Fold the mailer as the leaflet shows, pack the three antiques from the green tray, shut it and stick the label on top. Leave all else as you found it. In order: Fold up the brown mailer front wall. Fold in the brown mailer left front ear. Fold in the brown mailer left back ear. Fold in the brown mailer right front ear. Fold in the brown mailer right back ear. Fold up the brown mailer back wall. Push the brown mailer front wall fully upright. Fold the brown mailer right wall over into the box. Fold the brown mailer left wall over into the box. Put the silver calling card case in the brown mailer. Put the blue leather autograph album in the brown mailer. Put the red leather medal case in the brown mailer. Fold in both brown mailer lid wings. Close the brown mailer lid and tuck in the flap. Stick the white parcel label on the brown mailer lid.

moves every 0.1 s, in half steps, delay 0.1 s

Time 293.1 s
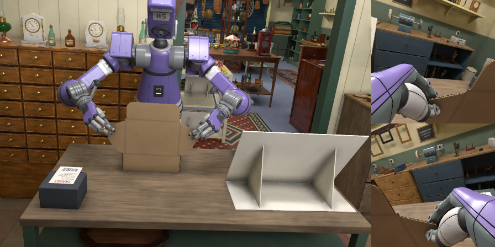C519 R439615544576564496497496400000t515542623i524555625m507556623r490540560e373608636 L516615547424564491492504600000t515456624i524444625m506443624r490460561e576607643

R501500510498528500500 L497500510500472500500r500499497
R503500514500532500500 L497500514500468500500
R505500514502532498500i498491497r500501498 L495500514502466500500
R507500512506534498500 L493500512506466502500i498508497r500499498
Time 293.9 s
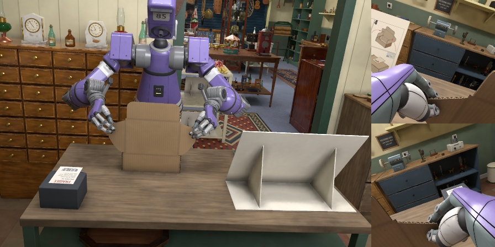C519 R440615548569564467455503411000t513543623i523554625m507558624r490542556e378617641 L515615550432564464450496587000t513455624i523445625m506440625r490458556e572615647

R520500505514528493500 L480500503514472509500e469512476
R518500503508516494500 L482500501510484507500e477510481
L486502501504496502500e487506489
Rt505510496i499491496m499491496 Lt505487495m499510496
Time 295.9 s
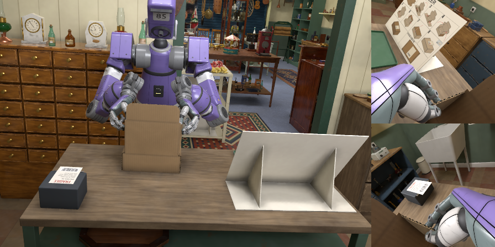C519 R451614556542559431409528469001t515540624i524556625m506557624r490543556e410628631 L504614557460559430408472528001t516458624i524443626m506441625r490457556e543625635

Ri499496499 Lt501493498
Rr500500501 L492504500
Rt501505499
hold
hold
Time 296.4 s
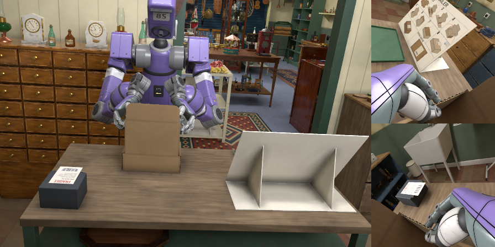C519 R453614556538558428408529475002t516540624i524557626m506558624r490543557e413628631 L503614557465558427407471522002t516458625i524442626m507441625r490457557e541626635

R505516514486500497500 L491514516486500501500
R506528530470504496500e469528558 L488526531472498503500
R506536540466502496500e456530572 L490536542466500504500
R504536534468496498500 L492536536468504502500
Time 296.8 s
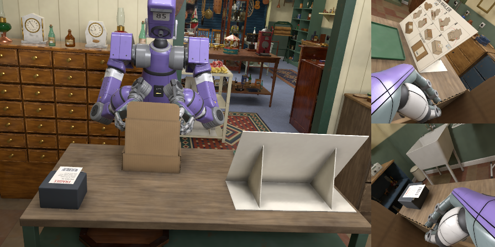C519 R453618561537544418408526473002t515540624i524557626m506558624r490543557e407632641 L502618562466544417407474524002t515458625i524442626m507441625r490457557e545630645

R505526520482494499500 L493526520482506501500
L492514506
L492508500
R504506498502498500500
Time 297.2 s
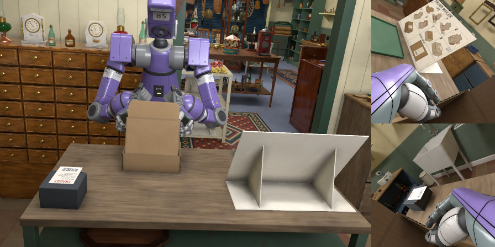C519 R453620564538536415408524469002t515540624i524557626m506558624r490543557e403634646 L502620565465536413407476527002t515458625i524442626m507440625r490457557e547632651

hold
Rt500504498i499496499
R504508500500498502500 L494510500500504500500
R503522510490496501500 L493524510490504501500
R501538520480494499500 L495538522480504501500
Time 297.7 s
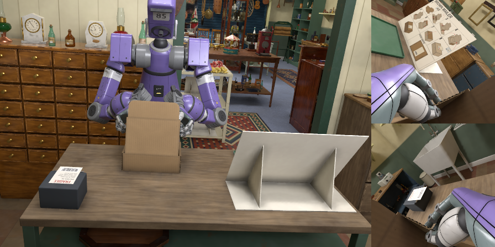C519 R453621564538533414408523468002t515540624i524557626m506558624r490543557e402634649 L502621565465533412407477528002t515458625i524442626m507440625r490457557e548633654

R501548524476492499500 L495548526476506501500
R501550520474492501500 L495550520476508499500e516514571
R501550516474494501500i499495498e485508563 L495552516476510499500e504514572
R501550512476494501500e499512564 L495552514476508499500e499512566
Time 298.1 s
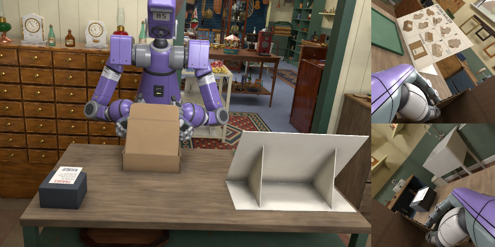C519 R452629569542515410409516461002t514540624i524557626m506558624r490543557e396636662 L502629570462515409408484535002t514458625i524442626m507440626r490457557e551636668

R504534508486494501500e500506540 L496538508486506497500e498506540
R504518502496496502500 Le499502516
L494516500502504500500
hold
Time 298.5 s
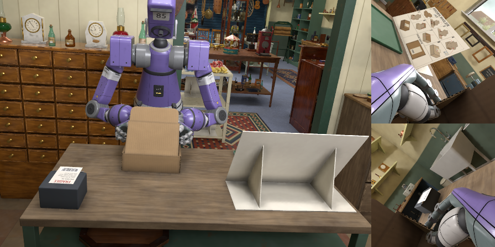C519 R452631570543508410410512458003t514540624i524557626m506558624r490543556e396636666 L502631571461508408408488538003t515458625i524441626m507440626r490457556e551636673

hold
R502508500500500500500t502504499i499496499m500498499e506506506 L496508500502502500500t502495499i499505498m499505498
R500500500t501501500i500499500m500499500e509506512 L500502502500500500500t501498499i500502499m500502499e489506511
Rt500499500i500501500m500501500 L500500502t500501500i500499500m500499500
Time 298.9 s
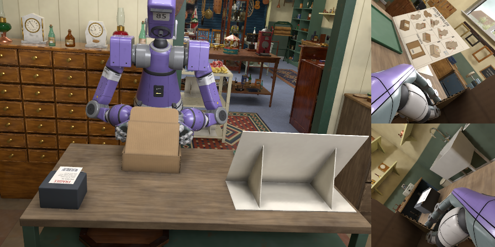C519 R452631570543509410410512458003t514540624i524557626m506558624r490543557e397637667 L502631571461509408408488538003t515459625i524441626m506440626r490457556e550637674

R502500500t500498500i500501500m500501500 Lt500501500i500498500m500498500
R502498498t500498500i500502500m500502500e508502504 L496498500t500502500i500498500m500498500e492502506
R502494498t500497500i500502500m500503500e512504509 L498496498t500503500i500498500m500498500e488506507
R500492500t500493500i500507499m500506500r500499501 L498492500t500508500i499495500m500495500r500501501e486506509
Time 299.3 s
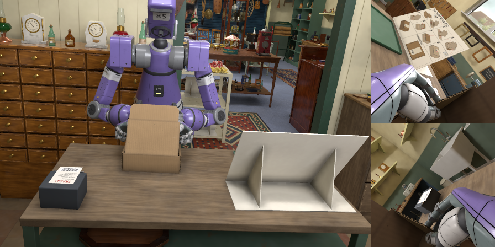C519 R452630570543509410410513458008t514538624i525560626m506561624r490543557e398638669 L502630571461508408408488538008t515460625i525438626m507436626r490457557e549638675

R500492500t500492500i500507499m500509500r500498504 L500492500t500511500i499493499m500492499r500502504e488506509
Rt501493501i499506499m500508501r500499505 Li499494499m499492499r500502506
Rm500504501r500499506 Li500498500m500497500r500502506
Rt501498500i499499500m500498500r500499505 Li500501500m500502500r500501505
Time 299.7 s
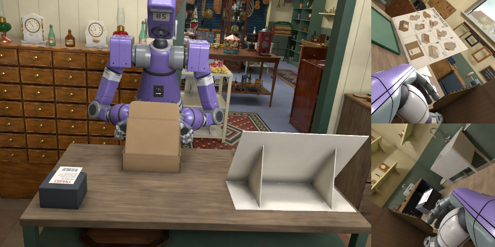C519 R452629570543509410410513458024t515530624i524568625m506570625r490541562e398638669 L502629571461508408408488538026t515471625i524431625m506428625r490460562e547638677

Rm500496500 Li500503500m500505500r500500504
Rt500499500m500496500 Lm500505500
R506500500i500498500r500500501 Li500503500
R514500499i500498500 L500500500m500502500
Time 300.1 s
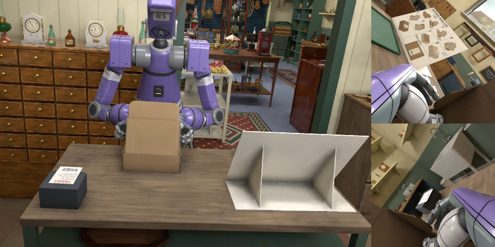C519 R452629570543509410410513458023t515528624i524567626m506566625r490540565e399638669 L502629571461508408408488538023t514471625i524433626m507434625r490460566e547638677

R516500499i500497500 L498494496i500503499
R514500499 L496486492
R508500498 L497484490i499503499
L497484490
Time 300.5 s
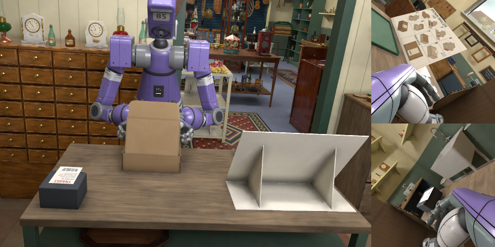C519 R455629570543509410410512458022t515528624i524565626m506565625r490540566e401639668 L502627570461509408408488538022t514471625i524434625m506435625r490460566e546639675

R502500500i500498499 L495482488
L495484490
Ri500501500 L496490494
Li500502500
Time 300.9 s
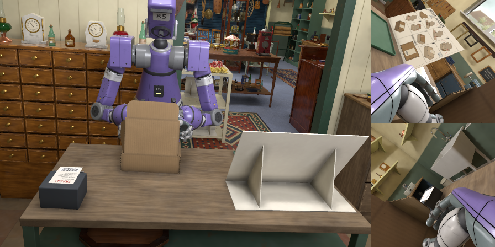C519 R455629570543509410410512458021t515528625i524564625m506565625r490540566e402639668 L501624568461509408408488538021t514471625i523435625m506435625r490460566e545639673

hold
hold
R487490515504498502500r501500500 L513492517504502498500
R475480529510494505500 L525482529510508495500
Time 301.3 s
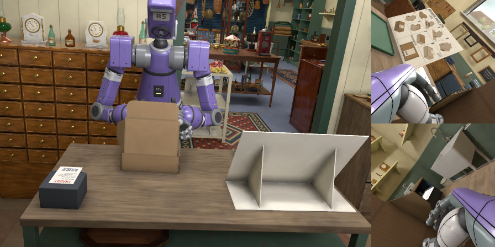C519 R454628571544510411410512458022t515528625i524565625m506565625r490540566e400639669 L502623569461510409408488538021t514471625i523436625m506435625r490460566e546639673

R469474518516488509500 L527478519518514491500i501501500e560474497
R470472498523482513500 L528478501525518489500i500499500e565468473
R471472486527480515500r499500500 L526480491527522487500i500498500e566462463
R473474489527480515500 L524482491527522485500e562458461
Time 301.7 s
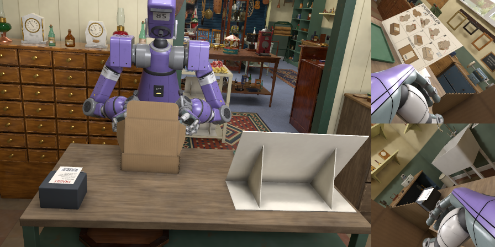C519 R448624572552527419415512450022t515528625i524565625m506565625r490541566e389633666 L507620571451527417413488548021t515471625i524436625m506435625r490460566e559632670

R473470489525480513500 L524478491527522485500e558452455
R473470489527480513500 L520478491527522485500e552450453
R479472483527478515500 L517480487529522485500
R485472479527478515500 L513480483529522487500
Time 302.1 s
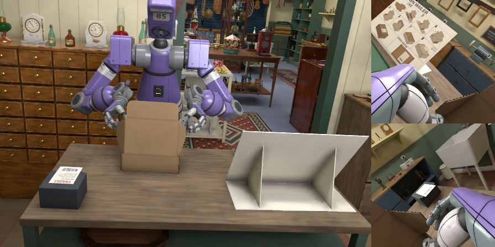C519 R443618570559548435422514440022t515528625i524565625m506565625r490540566e378624655 L511616570443548434420486559022t515471625i523435625m506435625r490460566e571622660

R487474477527480515500e475450437 L509480480529522487500
R489472477527480513500 L507480480527520485500
R489472475527480513500 L507480478527522485500
R491474478525482513500 L505482480527520487500
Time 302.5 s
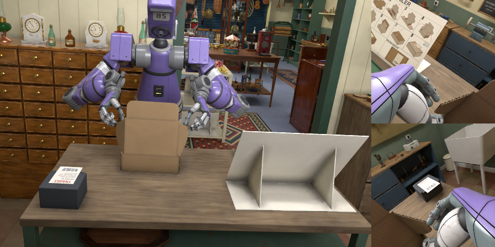C519 R441613566561565455429519432022t515528625i524565625m506565625r490540566e375614642 L513612566440565454428481567022t515471625i523435625m506435625r490460566e574613648

R495482486516488509500 L505486488516514493500
L500496496
hold
R500500502500500500500
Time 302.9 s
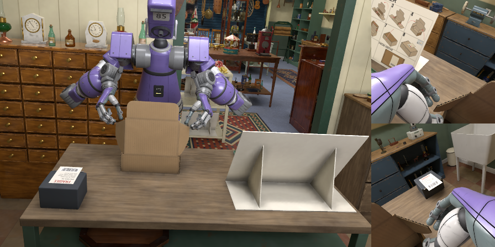C519 R440611565561570463432521430022t515528625i524565625m506565625r490540566e375611637 L513611565439570463432478570022t515471625i523435625m506435625r490460566e574610644

R500500498502498500500 L500500498500500500500
R499502490502486502500 L502502492502512500500
R497502482502474502500 L503502488502524498500
R495502480502468502500 L505502484502528498500
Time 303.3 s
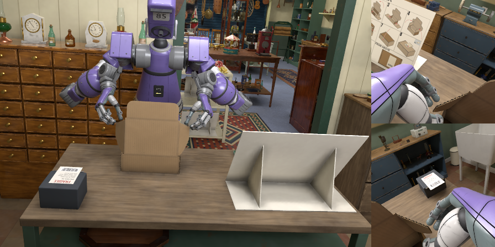C519 R440611563563571470439522424022t515528625i524565625m506565625r490540566e373610638 L514611564437571469438478575022t515471625i523435625m506435625r490460566e575608644

R495504478502468502500 L503504482502526498500
R503510480502480500500 L495510482502516498500
R509516480 L489516481500506500500
R515520481 L487520479
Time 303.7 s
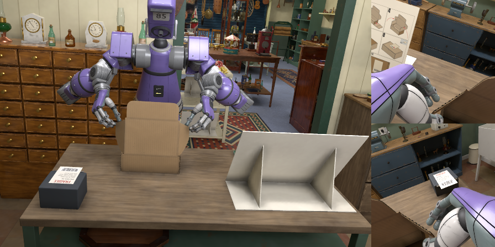C519 R440613559566572481451522416022t515528625i524565625m506565625r490540566e372608637 L513613560434572478448478582022t515471625i523435625m506435625r490460566e575608643

R515518481 L487518481
R509512488 L491512488
hold
R500500500
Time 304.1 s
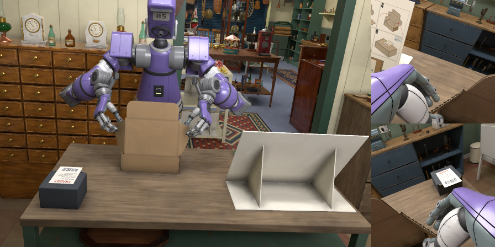C519 R442616556567572481451523416022t515528625i524565625m506565625r490540566e375610636 L511616557434572478448478583022t515471625i523435625m506435625r490460566e573609642

hold
hold
hold
Rt500506500i500495500m500495500 Lt500494500i500505500m500505500
hold
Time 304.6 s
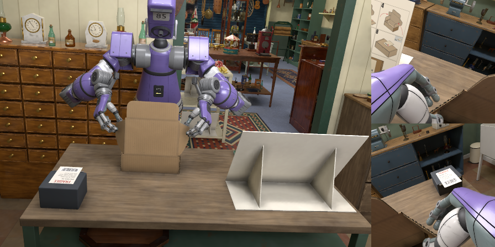C519 R442616556566572481451522416020t515529625i524564625m506565625r490540566e375610635 L511616557434572478448478582020t515470625i524435625m506436625r490460566e573609642

Ri500495500m500495500 Li500505500m500505500
Rt500505500i500494500m500495500 Lt500495500i500505500m500505500
Rt500505500i500495500m500495500 Lt500495500i500505500m500505500
Rt500505500i500494500m500495500 Lt500495500i500505500m500505500
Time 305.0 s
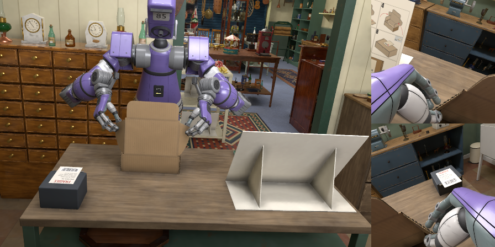C519 R442616556566572481451522416006t515536625i524557626m506558625r490540566e375610635 L511616558434572478448478582006t515464625i524442626m506442625r490460566e573609642

Rt500505500i500494500m500495500 Lt500495500i500505500m500505500
Rt500502499i500498499m500499499 Lt501498499i500501499m500501499
Rt501509497i499496498m500497498r500500499 Lt501491497i499503499m499504498r500500499
Rt502516494i498494496m499494496r500500497 Lt502484494i498506497m499507496r500500497
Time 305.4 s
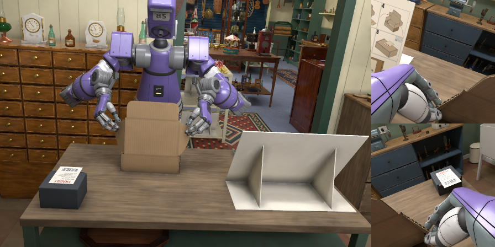C519 R442616556566572480451522416003t515537625i524556626m506556625r490541566e375610636 L511616557434572478448478582003t515462625i524444625m506443626r490460566e573609642

Rt502518493i498491496m499492496 Lt502482493i498509497m499509496
Rt502516494r500500497 Lt502484494r500500497
Ri498492497r500500497 Lm499509495r500500497
Rm500491496
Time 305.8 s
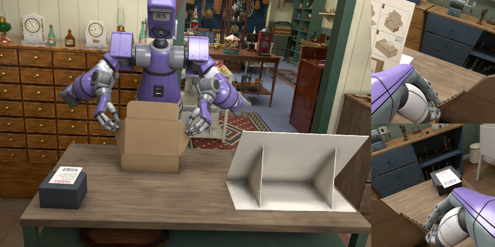C519 R442616556566572480451522416001t515540624i524555625m506556625r490541562e375610636 L511616557434572477448478582001t515460624i523445625m506443625r490459562e573609642

Rr500501497 Lr500500497
hold
Rr500501497 Lm500510496r500499497
R506500502502508498500 L498502502504494502500
R512500505504522496500 L492500504506480504500e489502487
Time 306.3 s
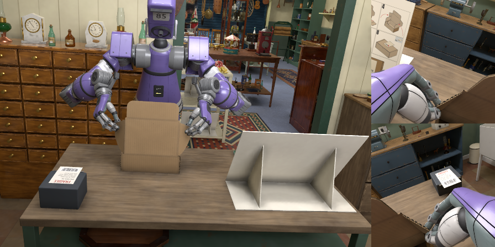C519 R442616557566572479449522417001t515540624i524555625m507556625r490542558e375610635 L511616558435572476446478581001t515460624i523445625m506443625r490459558e573609642

R516498505508534494500r500501498 L486500505508468504500r500499498
R518496503508538492500e537512474 L484498505508466506500
R520498503508538492500e542510470 L484498503508464506500
R520496503508538494500 L484498503508466504500
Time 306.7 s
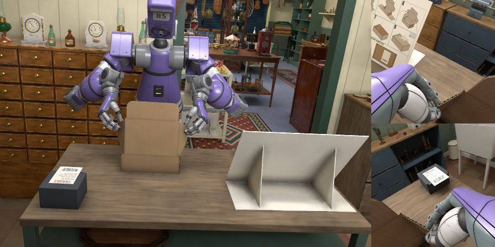C519 R445615557561571466430529435001t515540624i524555625m507556625r490543556e382613631 L509615558439571464429472565001t515460624i523445625m506444625r490458556e567611637

R522496505508538496500 L480498503508464504500
R522496503506538496500 L480496501508464506500
R522498501504538496500 L480498501506466504500
R524498501504538496500e544492466 L480498501504466504500
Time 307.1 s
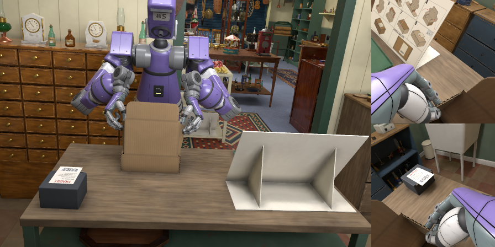C519 R448615557551572453415533458001t515540624i524555625m507556625r490543556e394615624 L506615558449572453416467543001t515460624i523445625m506443626r490458556e558614631

R524500505500538496500e506450454 L478500501504464504500
R522502507494536496500e477416447 L474498501502464504500e472476461
R511510515486526495500e470434466 L480502507496470504500e504460466
R505520524474514497500e474484505 L487508515484478503500e510484491
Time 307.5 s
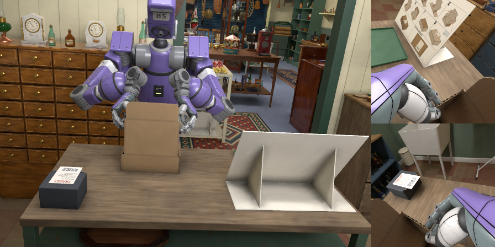C519 R451615558538568438408533479001t515540624i524555625m507556625r490543556e392603615 L502615558461571441408466520001t514460624i523445625m506443626r490458556e553610624

R504528532464502496500e480536537 L491516524474486503500t502486495m499510495r500499500e511514519
R502532532462498496500e485560555 L493520526468494502500e516532539
R502534530462496498500e487564565 L497524526466500500500e517542553
R503536528460494500500e484560573 L499526526464502500500e517548565
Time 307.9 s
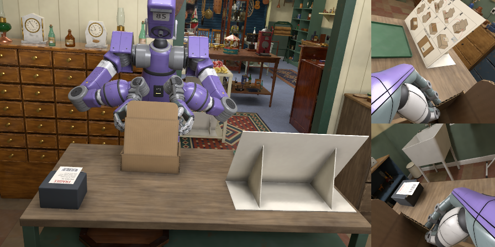C519 R451620564538549421408528472001t516540624i524555625m507556625r490543556e389613625 L501619563465556425407470521000t513460624i523445625m506443626r490457556e555615631

R501538524460494500500e484556577 L499528526462504500500e516546571
R499540522460494502500e486552581 L499528524462506500500e516542573
R499542520460494502500e488546581 L499530522462506498500e516538575
R499544518460494502500e494544586 L501532520462506498500e512534575
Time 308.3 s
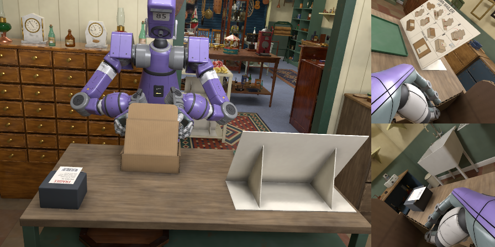C519 R451627568540525412409517463001t516540624i524555625m507556625r490543556e386623641 L502625568464535414407478530000t513460624i523445625m506443626r490457556e559624646

R499536514468494502500e500536576 L501532516462506496500e508530575
R502520508e502520542 L501532514462506496500e503526568
L499526512472504499500e499518550
L498514508486504499500e499508526
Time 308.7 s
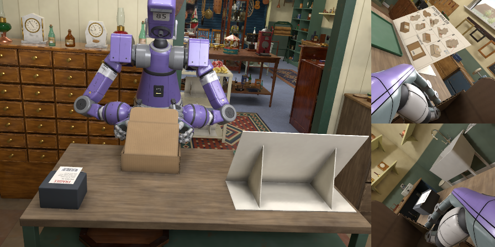C519 R451631570542513410409510459000t515540624i524555625m507556625r490543556e386628651 L502630570462514409408489537001t515460624i523445625m506444625r490457556e560630660

L496504504
hold
Rt501514495m498490495
Rt501507498i499496499m499495498
R500500500500500500500t501500500i500499500m501500500e504506508
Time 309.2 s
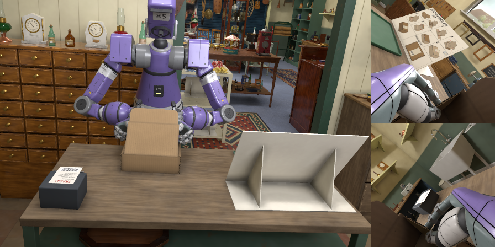C519 R451631570542513410409510459000t514540624i524555625m506556625r490543556e386628651 L502631571462513409408490537001t515460624i523445626m506444625r490457556e559630661

Rt501499500i500501500m501501500e505508512
Rt500499500i500502500m501502500
Rt500498500i500502500m500503500 Lt500487495i498509496m500510495
Rt500497500i500503500m500503500
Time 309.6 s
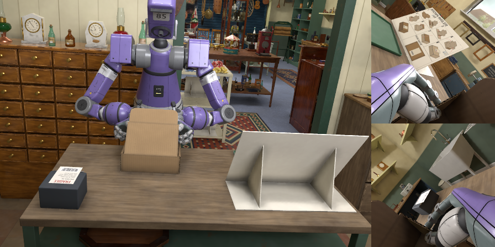C519 R451631570542513410409510459004t515538624i524557625m507558625r490543556e387629652 L502631571462513409408490537001t515460624i523445625m506444625r490457556e559630661

R499494514t500491500i500509500m500509500r500499504e501506514
R500484538t500490500i500512499m499511500r500498506e504514542
R505478550502498506500i500511499m499510499r501497507e506516546
R516476545503494518500i500504500m499503500r500499505e507510526
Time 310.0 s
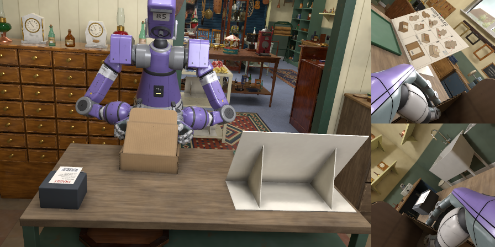C519 R451629575542514410409510459023t515530624i524567625m507568625r490541560e388631659 L502631571461513409408490538000t514460624i523446625m506444625r490457556e559630661

R524480531503490528500t500498500i500499500m500499500r500500504e506504502
R531484522504490534500i500497501m500497501e509502488
R535484518504488536500m500496500r500500502
R535484516504488534500
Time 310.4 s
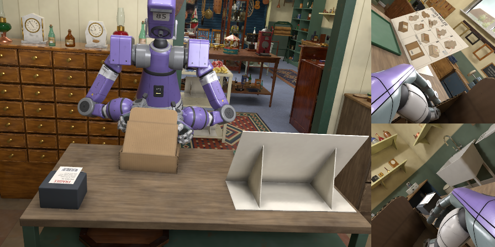C519 R456625582544526414412492453026t515527624i524568625m507569626r490540565e390632658 L502631571461513409408490538000t514460624i523446625m506444625r490457556e560630661

R533484516504488534500
R533482518506488536500 Li499507497
R533482516506488534500e519502475
R533480514504488534500e522502471
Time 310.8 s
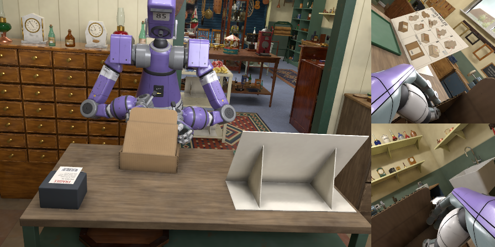C519 R463622586542541419421472445025t515527624i524567626m506567625r490540566e394633654 L502631571461513409408490538000t514460624i523446625m506444625r490457556e559630661

R533476514504486534500e526502469
R533472514506486534500e530502467
R531468512506488534500e537502472
R532466510504488536500e547508482
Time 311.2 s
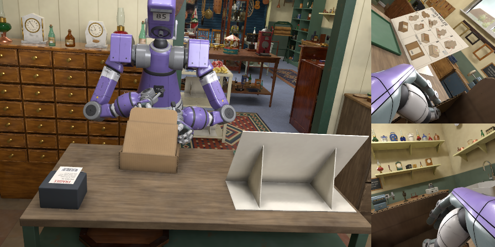C519 R470617589538554425436456437025t515527624i524567626m506567625r490540566e401634647 L502631571461513409408490538000t514460624i523446625m506444625r490457556e559630661

R530464510504488536500e553512491
R530464510506488534500e558514493
R530464510506488534500e562510493
R532466508504488536500e567508491
